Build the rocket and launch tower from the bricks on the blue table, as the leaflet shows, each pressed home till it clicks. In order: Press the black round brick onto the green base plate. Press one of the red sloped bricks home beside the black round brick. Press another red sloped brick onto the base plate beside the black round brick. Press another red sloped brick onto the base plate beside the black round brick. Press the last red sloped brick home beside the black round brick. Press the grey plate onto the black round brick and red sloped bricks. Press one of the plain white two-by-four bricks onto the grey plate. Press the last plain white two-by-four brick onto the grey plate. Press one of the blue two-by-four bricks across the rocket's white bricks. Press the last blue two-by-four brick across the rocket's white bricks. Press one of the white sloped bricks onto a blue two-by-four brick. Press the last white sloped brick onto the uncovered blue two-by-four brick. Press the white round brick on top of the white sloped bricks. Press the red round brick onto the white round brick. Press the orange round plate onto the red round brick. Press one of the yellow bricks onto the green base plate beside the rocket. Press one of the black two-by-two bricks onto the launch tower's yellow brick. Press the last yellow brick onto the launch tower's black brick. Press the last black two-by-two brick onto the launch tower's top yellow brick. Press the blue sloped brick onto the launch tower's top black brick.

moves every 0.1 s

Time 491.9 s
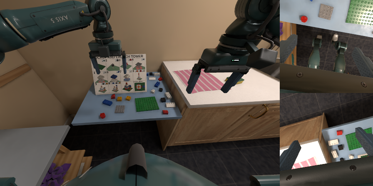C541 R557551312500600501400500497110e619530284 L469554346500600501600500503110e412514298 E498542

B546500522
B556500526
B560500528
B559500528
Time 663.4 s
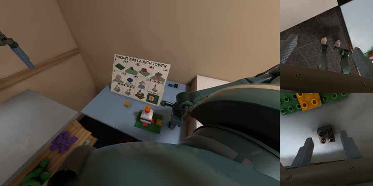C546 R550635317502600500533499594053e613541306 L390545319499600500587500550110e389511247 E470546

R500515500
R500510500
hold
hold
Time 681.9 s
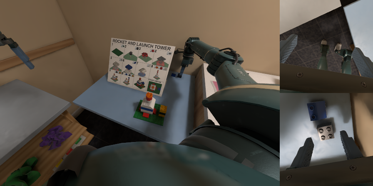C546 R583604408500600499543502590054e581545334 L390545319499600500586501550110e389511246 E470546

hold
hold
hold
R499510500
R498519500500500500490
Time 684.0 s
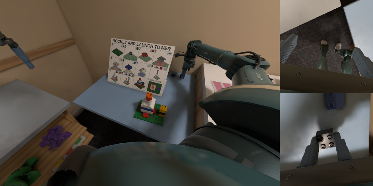C546 R583605399500600500540500591030e595545325 L390545319499600500586500550110e389511246 E470546

R497488446499498501500
R494487439499497500500
R489488437499497500500
R484488437499497501500
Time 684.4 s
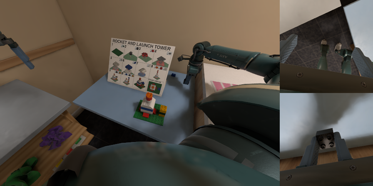C546 R579599372501600501536499593030e612539308 L390545319499600500586500550110e389511246 E470546

R479488438498497501500
R474487440498497501500
R467488444499498500500e510495479
R461488448499498500500e505500489
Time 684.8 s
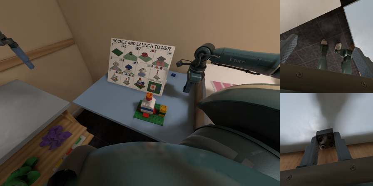C546 R570595351501600500533500594030e619534295 L390545319499600500586500550110e389511246 E470546

R456489452e501504500
R453489455499499500500
R449491458
R448493463499499500500
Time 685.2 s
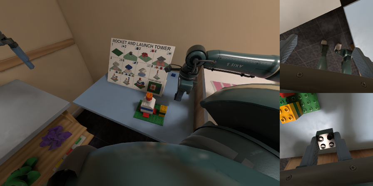C546 R548590330501600500532499595030e617536299 L390545319499600500586501550110e389511246 E470546

R450497468
R457501474
R469506483500499501500
R481508490
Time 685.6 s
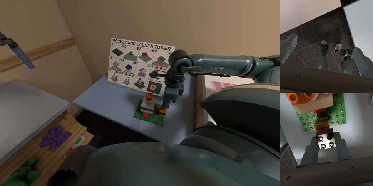C546 R532591321501600500530500595030e607540315 L390545319499600500586501550110e389511246 E470546

hold
R497502499
hold
R500500500
hold
R501501500
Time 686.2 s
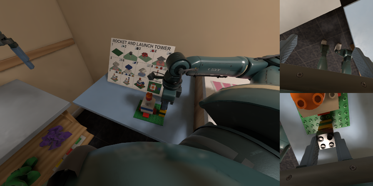C546 R531592320501600500530500595030e605541316 L390545319499600500587500550110e389511246 E470546

R500503501
R500504500
R500505500500501500500
R500506500
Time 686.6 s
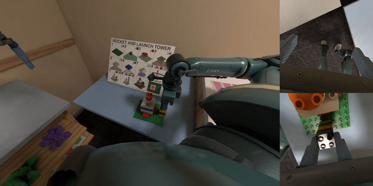C546 R531594321501600500531500595030e605541316 L390545319499600500586500550110e389511246 E470546

R500506500
R500508500
R500511499
R501514499
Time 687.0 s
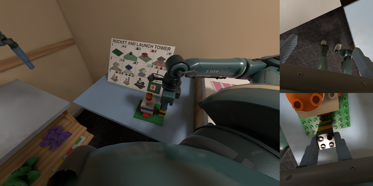C546 R531594321501600500531499595030e605542317 L390545319499600500587500550110e389511247 E470546

hold
R501509499
R501505500
R501504500
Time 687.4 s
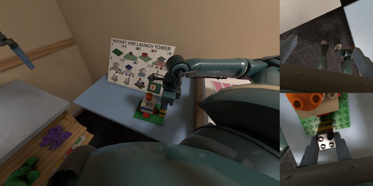C546 R531594321500600501531499595030e606542316 L390545319499600500586500550110e389511247 E470546

hold
hold
hold
R500500500
R501497500
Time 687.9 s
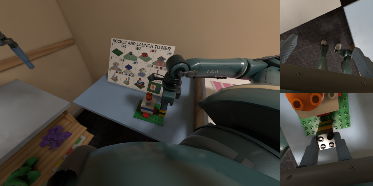C546 R531594321500600501531499595030e606542316 L390545319499600500586500550110e389511247 E470546

R501495500
R501495500
R501497500
hold
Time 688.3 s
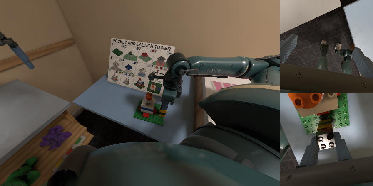C546 R531593321501600500531500595030e606541316 L390545319499600500587500550110e389511246 E470546

hold
hold
R499501500499499499500
R499503500
R500504499
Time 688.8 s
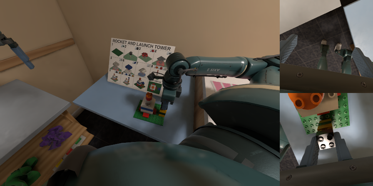C546 R531593321502600499530500595030e605541317 L390545319499600500587500550110e389511246 E470546

R500505499
R500505500
R500506500
R500508500
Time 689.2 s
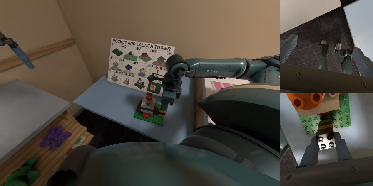C546 R531594321501600500530500595030e605542317 L390545319499600500586500550110e389511247 E470546

R500511500
R500514499
R501516499
R500511500
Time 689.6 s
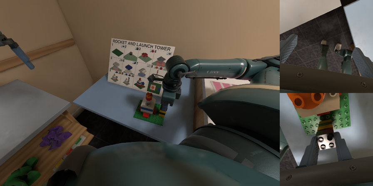C546 R532595321501600501530499595031e606542317 L390545319499600500586500550110e389511247 E470546

R500505500
R500504501
hold
hold
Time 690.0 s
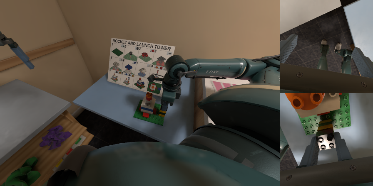C546 R532595320502600500530500595030e605542317 L390545319499600500586500550110e389511247 E470546

hold
R500500501
R500496501
R500495501
R500495500
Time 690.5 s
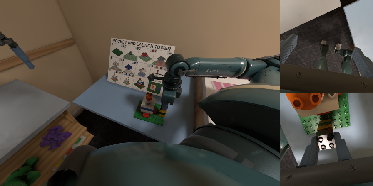C546 R532593320502600499530500595030e605542316 L390545319499600500587500550110e389511246 E470546

hold
hold
hold
R499501500500500499500
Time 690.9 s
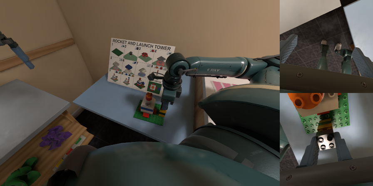C546 R532593320502600499530500595030e605542316 L390545319499600500587500550110e389511246 E470546

R499502500499501498500
R500504500
R500505500
R500506500
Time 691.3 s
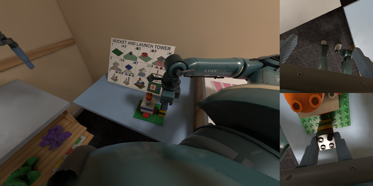C546 R531595320503600498531500595030e604542318 L390545319499600500587500550110e389511246 E470546

R500506500
R500507500
R500509499
R501511499
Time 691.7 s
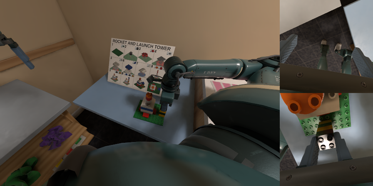C546 R531596321503600499531500595030e604543318 L390545319499600500586500550110e389511247 E470546

R501511499
R501507499
R501502500
R500501500
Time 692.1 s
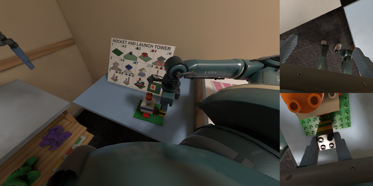C546 R531596321503600499531500595030e605542317 L390545319499600500586500550110e389511246 E470546

hold
hold
hold
R500501500499500500515
R500501500499500500512
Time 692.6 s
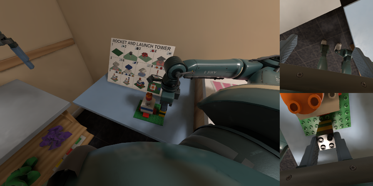C546 R531596321503600499531500595030e604543317 L390545319499600500586500550110e389511246 E470546

R501501500
hold
R500499500
R499491500
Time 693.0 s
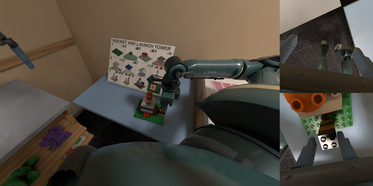C546 R532596320503600498531501595042e604543317 L390545319499600500587500550110e389511246 E470546

R500481500
R500471501
R502465501500499500500
R512470502500496500500
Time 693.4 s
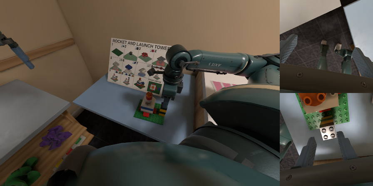C546 R532585321503600498531501595042e604541318 L390545319499600500586500550110e389511246 E470546

R526480503500492500500
R538491504501488500500
R544497506501485500505
R546500508501483499500e529493449
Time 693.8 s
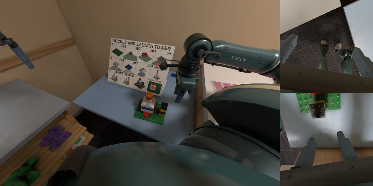C546 R546579322503600500515500599047e615536303 L390545319499600500587500550110e389511246 E470546

R546501509500483499500e522494450
R545501510500483500500e517494452
R545500511501483500500e512495456
R545500514501483499500
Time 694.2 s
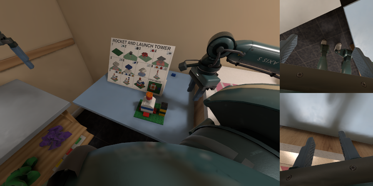C546 R562579326503600500494500600047e623533282 L390545319499600500587500550110e389511246 E470546

R544500516501482499503
R543501518501482499500
R542500520501481499505
R540500523501481499500e500502495
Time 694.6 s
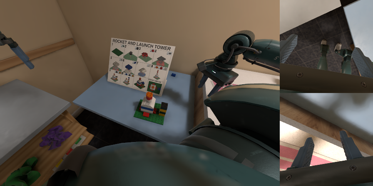C546 R583580333503600502466499594052e625532272 L390545319499600500587500550110e389511246 E470546

R537500526500481499500e500502502
R532501532501481499500e499502511
R527501537501481499500e497501521
R518500542501483499500e495504531
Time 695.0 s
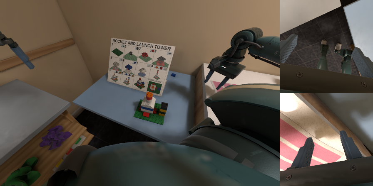C546 R595580344503600503445499584052e625533276 L390545319499600500586500550110e389511246 E470546

R509500545501484498505
R500500547501486498500
R494502548501488499500
R488502548501490499497
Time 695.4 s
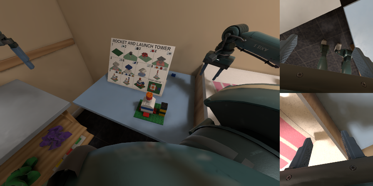C546 R599580362503600504429500570057e620535292 L390545319499600500587500550110e389511246 E470546

R483503547501491499500
R479505545501493499500
R477506544501494500500
R476507544501494500500
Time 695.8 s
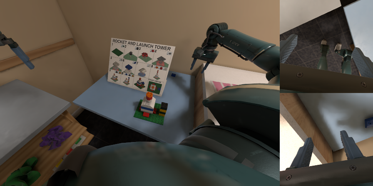C546 R591582383503600504420500560054e611538310 L390545319499600500586501550110e389511246 E470546

R475509543501495500500
R473512541501496499500
R472515539501497499500
R472520537501497500500
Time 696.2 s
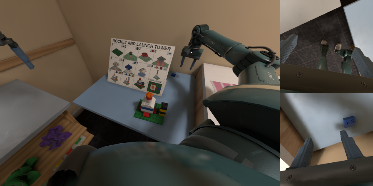C546 R581587400504600505417500555054e596541325 L390545319499600500586501550110e389511246 E470546

R474525534501498500500
R479529527
R484530519501499499500
R490527511
